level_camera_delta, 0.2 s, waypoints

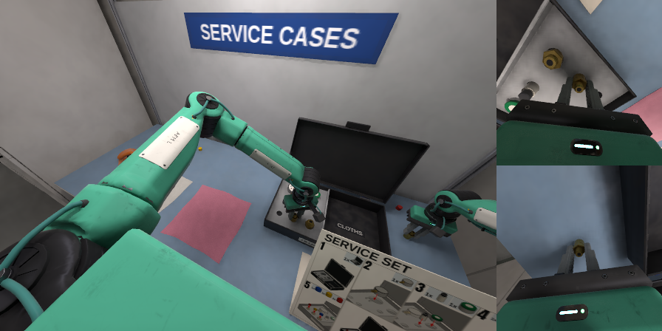R 633 634 288, 0 100 -1, -82 1 57, 21. L 185 602 345, 0 100 1, -99 0 -15, 26. Base. Head 26 43. Camera 668, 0 69 73, 100 0 0

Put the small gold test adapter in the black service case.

R500500500500500500495 L500504500500500500494 B500500500 E500500
